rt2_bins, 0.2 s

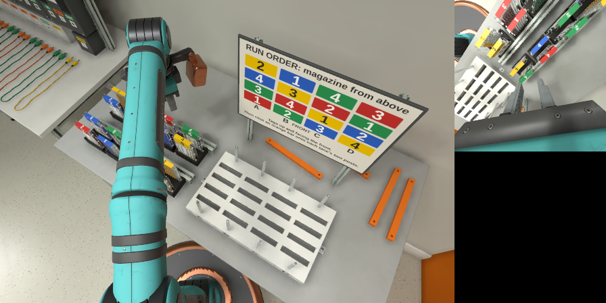R 456 340 270, 0 0 -100, 48 88 0, 29. Base. Camera 154 -116 905, 37 31 -88, 59 -81 -3

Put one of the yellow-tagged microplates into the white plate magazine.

0 122 120 104 128 126 66 187 128 128 128
